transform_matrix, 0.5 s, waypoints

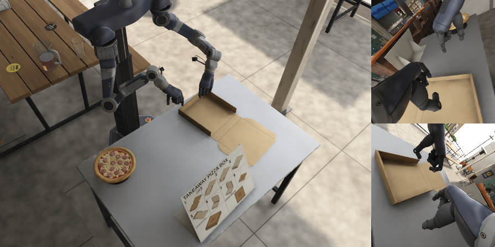R 426 -50 1033, 14 -9 -99, 85 52 8, 46, tips 15 4 127, 16 87 128, 6 43 73, -10 40 64, -21 39 58. L 490 107 1032, -1 -12 -99, -42 90 -10, 28, tips 16 -17 106, 16 -77 107, 6 -44 74, -10 -40 66, -21 -39 60. Base. Camera 1205 -977 2389, -37 49 -79, 77 64 4
right matrix: -0.508 0.849 0.145 0.426 0.848 0.523 -0.091 -0.050 -0.153 0.076 -0.985 1.033; gripper: 0.046; thumb: 0.015 0.004 0.127; index: 0.016 0.087 0.128; middle: 0.006 0.043 0.073; ring: -0.010 0.040 0.064; little: -0.021 0.039 0.058
left matrix: -0.908 -0.418 -0.011 0.490 -0.414 0.902 -0.118 0.107 0.059 -0.103 -0.993 1.032; gripper: 0.028; thumb: 0.016 -0.017 0.106; index: 0.016 -0.077 0.107; middle: 0.006 -0.044 0.074; ring: -0.010 -0.040 0.066; little: -0.021 -0.039 0.060
base: 0.000 0.000 0.000

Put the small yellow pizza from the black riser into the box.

right matrix: -0.752 0.640 0.160 0.444 0.656 0.750 0.085 -0.128 -0.066 0.168 -0.984 1.079; thumb: 0.016 0.003 0.125; index: 0.015 0.086 0.119; middle: 0.006 0.044 0.074; ring: -0.010 0.040 0.066; little: -0.021 0.039 0.060
left matrix: -0.983 -0.180 -0.016 0.524 -0.172 0.961 -0.217 0.043 0.055 -0.211 -0.976 1.079; thumb: 0.016 -0.016 0.107; little: -0.021 -0.039 0.059
base: 0.000 0.000 -0.001
